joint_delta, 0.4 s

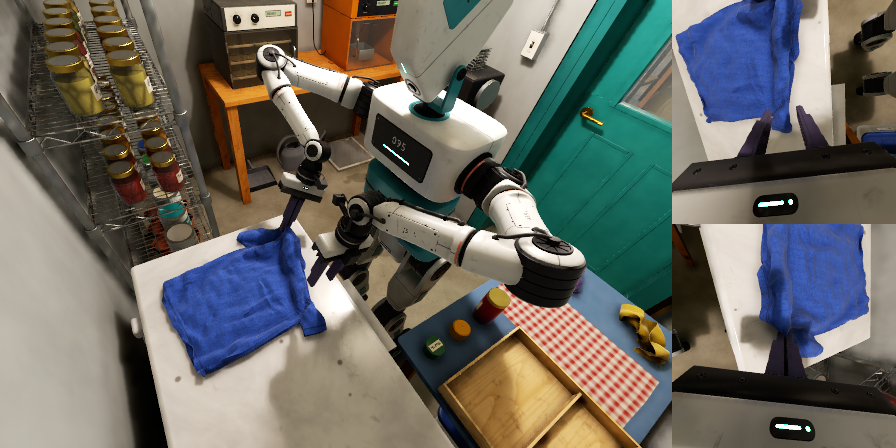R joints 109 42 -128 139 -135 63 -141, 408 -139 914, 50 12 -86, 83 -34 44, 3. L joints 114 40 -113 122 88 -63 -12, 433 108 980, 25 -15 -96, -96 4 -26, 46. Torso joints 383. Base. Camera 693 451 1646, -43 -52 -73, -82 56 9

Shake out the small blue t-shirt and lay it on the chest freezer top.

R500501500500500499499501 L472449502430548479421497 B500500500
